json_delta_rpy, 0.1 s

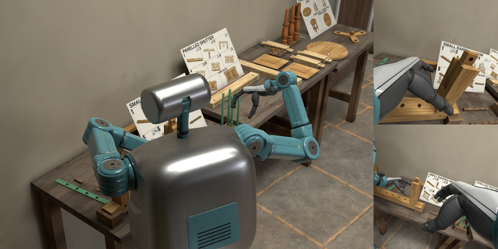R 364 -400 352, -1 47 -88, 93 33 16, 74, tips 15 2 124, 22 91 125, 4 91 126. L 484 -115 193, 53 -68 -51, -80 -61 -2, 72, tips 15 12 123, 15 -106 124, 6 -43 74. Base. Camera -1162 591 1387, 77 -37 -52, -44 -90 0

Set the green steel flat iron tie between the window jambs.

{"left": {"position": {"x": 4.4, "y": 3.0, "z": 1.7}, "rotation": {"roll": 0.9, "pitch": 0.7, "yaw": -2.0}, "grip": 0.60, "thumb": {"thumb_x": 0.0, "thumb_y": -3.2, "thumb_z": 1.1}, "index": {"index_x": 0.0, "index_y": 5.0, "index_z": 1.0}}}
